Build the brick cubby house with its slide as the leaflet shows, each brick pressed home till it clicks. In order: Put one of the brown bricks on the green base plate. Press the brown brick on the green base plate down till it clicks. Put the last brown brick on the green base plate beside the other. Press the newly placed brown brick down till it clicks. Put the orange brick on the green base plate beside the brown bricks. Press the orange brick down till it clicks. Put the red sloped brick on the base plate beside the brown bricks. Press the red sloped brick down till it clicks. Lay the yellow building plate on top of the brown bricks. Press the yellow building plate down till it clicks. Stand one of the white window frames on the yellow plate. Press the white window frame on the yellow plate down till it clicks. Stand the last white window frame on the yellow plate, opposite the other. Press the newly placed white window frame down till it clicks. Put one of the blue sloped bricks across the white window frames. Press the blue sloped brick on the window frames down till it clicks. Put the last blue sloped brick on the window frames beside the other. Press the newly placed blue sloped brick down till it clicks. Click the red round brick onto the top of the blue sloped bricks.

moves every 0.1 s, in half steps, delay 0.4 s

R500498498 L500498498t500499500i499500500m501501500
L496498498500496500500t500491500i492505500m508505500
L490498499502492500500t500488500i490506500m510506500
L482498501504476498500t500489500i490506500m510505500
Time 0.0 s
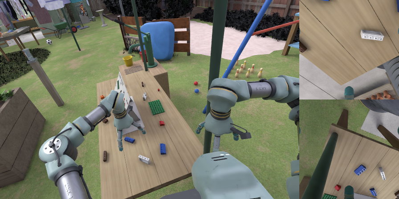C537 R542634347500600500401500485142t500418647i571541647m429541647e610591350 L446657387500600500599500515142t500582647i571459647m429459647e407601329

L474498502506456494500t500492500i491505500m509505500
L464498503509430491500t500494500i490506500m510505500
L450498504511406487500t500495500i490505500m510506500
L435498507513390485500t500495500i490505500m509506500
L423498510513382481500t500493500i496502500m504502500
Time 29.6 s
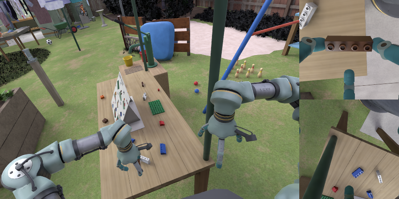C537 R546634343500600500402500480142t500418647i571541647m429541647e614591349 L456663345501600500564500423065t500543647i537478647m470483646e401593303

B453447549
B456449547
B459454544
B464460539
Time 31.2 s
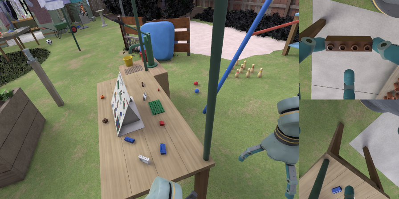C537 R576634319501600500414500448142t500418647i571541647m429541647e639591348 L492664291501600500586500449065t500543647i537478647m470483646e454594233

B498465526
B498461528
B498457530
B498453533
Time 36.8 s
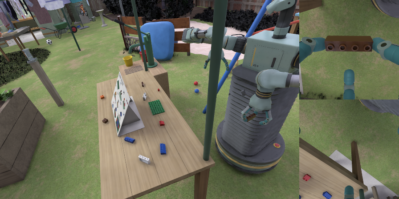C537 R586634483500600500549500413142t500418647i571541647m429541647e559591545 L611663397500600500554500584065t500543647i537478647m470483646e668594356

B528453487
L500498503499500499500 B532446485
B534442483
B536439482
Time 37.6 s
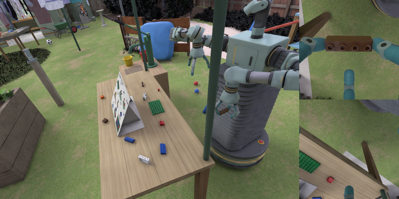C537 R559634504500600500544500410142t500418647i571541647m429541647e535591568 L579663417500600500558500581065t500543647i537478647m470483646e633594373

B531448485
B526455487
B521463490
B516473492
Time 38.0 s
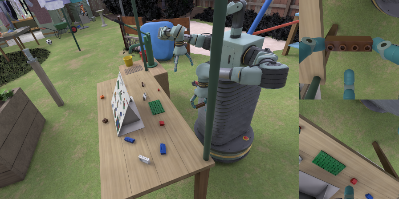C537 R535634524500600500540500408142t500418647i571541647m429541647e515591589 L551663436500600500562500579065t500543647i537478647m470483646e603593390

B511483495
B505492498
hold
hold
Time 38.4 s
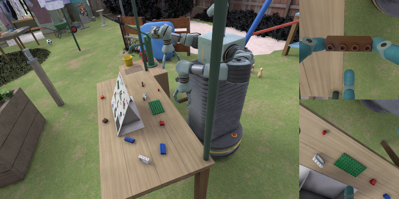C537 R517634541500600500536500407142t500418647i571541647m429541647e500591606 L530663453500600500565500576065t500543647i537478647m470483646e581593404

hold
hold
hold
E506500
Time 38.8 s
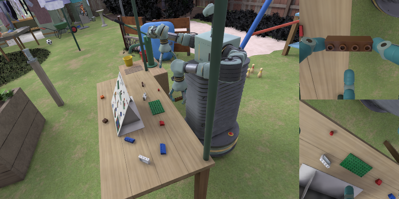C537 R513634545500600500536500407142t500418647i571541647m429541647e496591610 L525663456500600500565500576065t500543647i537478647m470483646e576593408

E526502
E557504
E592508
E623510
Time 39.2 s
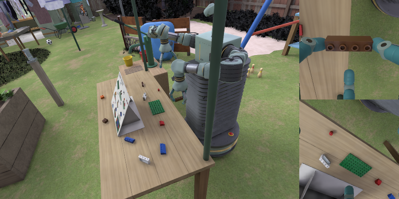C537 R513634545500600500536500407142t500418647i571541647m429541647e496591610 L525663456500600500565500576065t500543647i537478647m470483646e575593408

E646512
E658513
E658513
E646512
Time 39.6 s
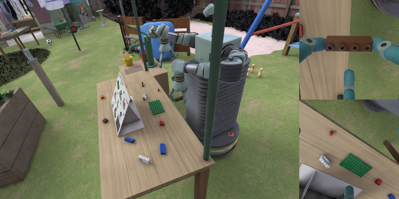C537 R513634545500600500536500407142t500418647i571541647m429541647e496591611 L526663456500600500565500576065t500543647i537478647m470483646e575593408

E624510
E592508
E555505
hold
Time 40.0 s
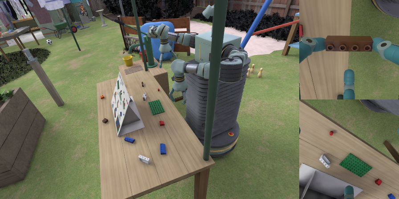C537 R513634545500600500536500407142t500418647i571541647m429541647e496591611 L525663456500600500565500576065t500543647i537478647m470483646e575593408

hold
hold
hold
hold
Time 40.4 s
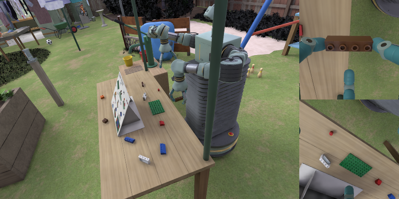C537 R513634545500600500536500407142t500418647i571541647m429541647e496591610 L526663456500600500565500576065t500543647i537478647m470483646e575593408

hold
L493502506
L484506513
L462514526500502500500
L440522539500504500500
L413532555500506500500
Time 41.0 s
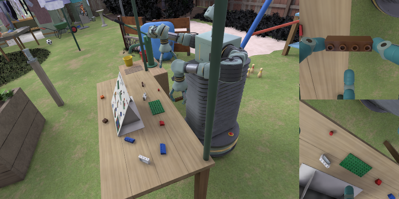C537 R513634545500600500536500407142t500418647i571541647m429541647e496591610 L526663456500600500565500576065t500543647i537478647m470483646e575593408

L393540566500508500500
L379548576500508500500
L376554579499510502500
L376564579499508502500
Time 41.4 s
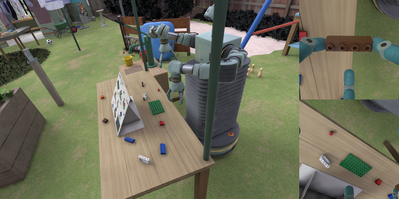C537 R514634545500600500536500407142t500418647i571541647m429541647e496591610 L520666460500600500566500575065t500543647i537478647m470483646e571594410

L382570575499508502500
L396572565501508503500
L415566555
L440554539501506503500
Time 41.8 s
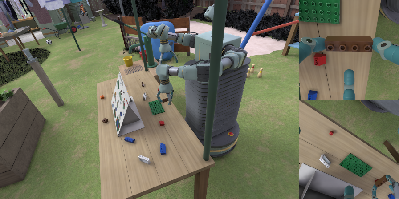C537 R513634545500600500536500407142t500418647i571541647m429541647e496591610 L502673471501600500569499572065t500543647i537478647m470483646e554598422

L463540524
L481524512
L492512503
hold
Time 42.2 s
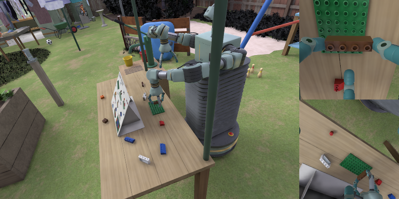C537 R513634545500600500536500407142t500418647i571541647m429541647e496591610 L486684481501600500572499569065t500543647i537478647m470483646e541607438

hold
hold
hold
hold
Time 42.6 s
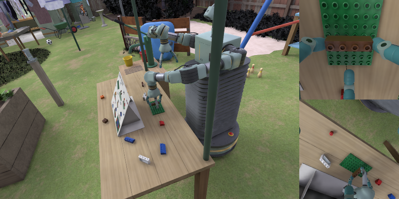C537 R513634545500600500536500407142t500418647i571541647m429541647e496591611 L482688483500600500573500568065t500543647i537478647m470483646e538611443

hold
L505496498
hold
hold
L503498497
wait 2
L504502500
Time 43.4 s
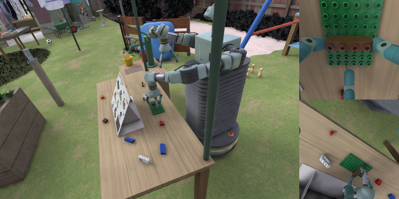C537 R513634545500600500536500407142t500418647i571541647m429541647e496591611 L482688483500600500573500568065t500543647i537478647m470483646e538611443

L507506498
L507512498
L507518498
L505520498
L504520500
L503516499
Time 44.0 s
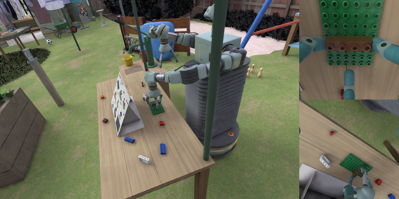C537 R513634545500600500536500407142t500418647i571541647m429541647e496591611 L482689483500600500573500568065t500543647i537478647m470483646e538611442

L503512499
L502508501
L502506501
L502504501
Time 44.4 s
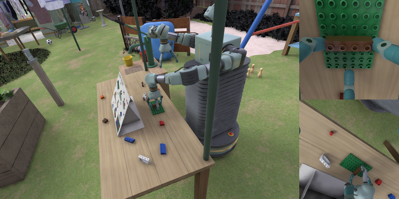C537 R513634545500600500536500407142t500418647i571541647m429541647e496591611 L483692482500600500573500568065t500543647i537478647m470483646e538614442

L503504499
hold
hold
hold
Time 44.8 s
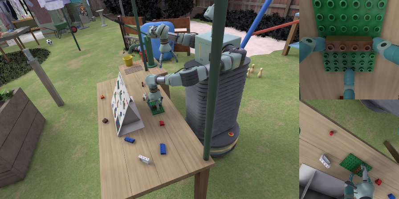C537 R513634545500600500536500407142t500418647i571541647m429541647e496591611 L483694482500600500573500568065t500543647i537478647m470483646e538615442

Lt500497500i497503500
Lt500501500i499500500
L503498499t500502500i501499500m499499500
Lt500503500i503499500m497498500
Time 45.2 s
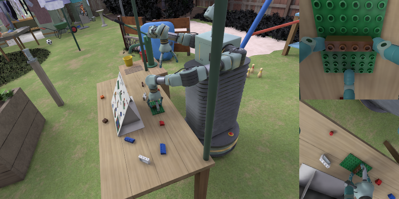C537 R513634545500600500536500407142t500418647i571541647m429541647e496591611 L483694482500600500573500568066t500543647i538478647m470483646e538615442

Lt500503500i504499500m496498500
Lt500505500i506498500m490495500
Lt500503500i503499500m491495501
Lm493496501
hold
Lm498499500
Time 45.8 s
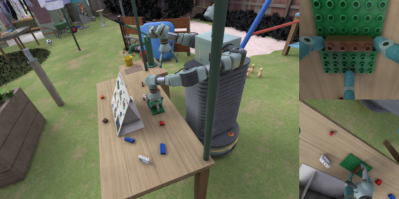C537 R513634545500600500536500407142t500418647i571541647m429541647e496591611 L483694482500600500573500568073t500547647i541476647m466481646e538615442

L503492499m499499500
L504484500
L504476500
L503470499
L503468499
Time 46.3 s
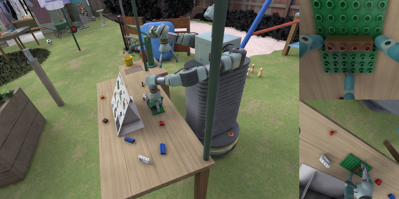C537 R513634545500600500536500407142t500418647i571541647m429541647e496591611 L483694482500600500573500568082t500549647i543475647m458476647e538615442

L503472497
L503480497
L503486497
L503492499
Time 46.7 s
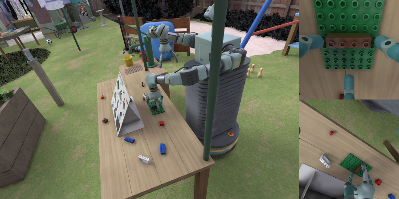C537 R513634545500600500536500407142t500418647i571541647m429541647e496591611 L483691482500600500573500568083t500549647i543475647m458476647e538613442

hold
hold
hold
L502498501t500492500i493504500m507504500
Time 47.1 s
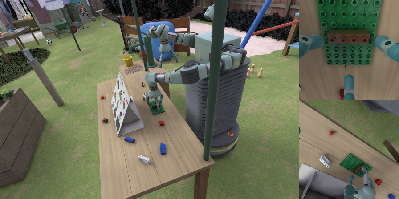C537 R513634545500600500536500407142t500418647i571541647m429541647e496591611 L483689482500600500573500568083t500549647i543475647m458476647e538611442

L501498503t500488500i490506500m510506500
L500498504t500488500i490506500m510506500
L502498507t500488500i489506500m511506500
L502498507t500489500i489506500m510506500
L502498507t500498499i498501499m502501499
L500496506t500497500i498501500m503502500
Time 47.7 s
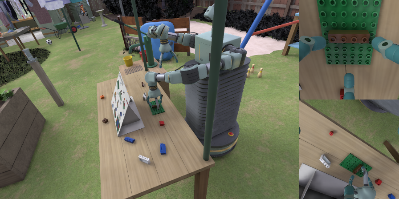C537 R513634545500600500536500407142t500418647i571541647m429541647e496591611 L483688482500600500573500568070t500543647i538478647m463479647e538611442

L500496506t500498500i498501500m502501500
Lt500497500
L501498503t500499500i499500500
L502502501t500499500i499501500m502501500
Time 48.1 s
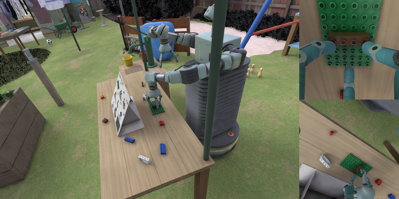C537 R513634545500600500536500407142t500418647i571541647m429541647e496591611 L483688483500600500573500568045t500530647i527485647m473485647e538611443

L502508501i499501500m501500500
L504512500
L504514500
L504516500i499500500
